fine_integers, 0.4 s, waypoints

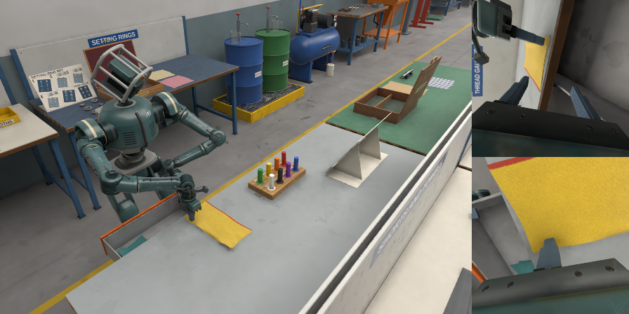R 508 -34 834, -1 2 -100, 100 -2 -1, 0. L 383 56 837, 90 -14 -41, -41 0 -91, 83. Base. Camera 1450 -675 1889, -59 59 -54, 72 69 -3
50825,-3353,83404,-22330,-21825,-72,0,38264,5585,83725,-14731,16110,-11041,8253,0,0,0

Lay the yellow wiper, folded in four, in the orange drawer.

50499,-3594,83305,-22322,-21812,-70,0,38377,5565,83643,-14508,15859,-11292,8253,8,-11,1
